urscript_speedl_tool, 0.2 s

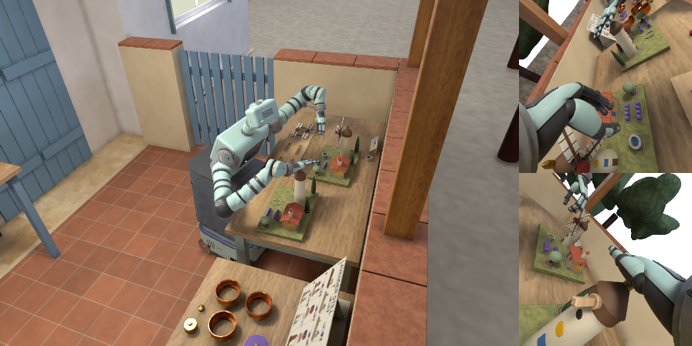R 169 1065 1378, 42 88 22, 78 -47 41, 25, tips 47 87 62, 23 120 81, 4 129 85. L 284 1030 1709, 0 100 0, -18 0 98, 23, tips 13 -21 104, 20 -57 106, 5 -57 105. Base. Camera 1231, -3 60 80, 100 4 0

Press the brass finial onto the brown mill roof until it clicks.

speedl(in_tool([-0.001, -0.005, 0.016, -0.03, 0.00, 0.00]), a=5) # right
rq_move(175) # right
set_thumb([0.000, 0.000, 0.000]) # right
set_index([0.000, 0.000, 0.000]) # right
set_middle([0.000, 0.000, 0.000]) # right
speedl(in_tool([0.000, 0.002, 0.000, 0.00, 0.00, 0.00]), a=5) # left
rq_move(180) # left
set_thumb([0.000, 0.000, 0.000]) # left
set_index([0.000, 0.000, 0.000]) # left
set_middle([0.000, 0.000, 0.000]) # left
set_base([0.000, 0.000, 0.00])
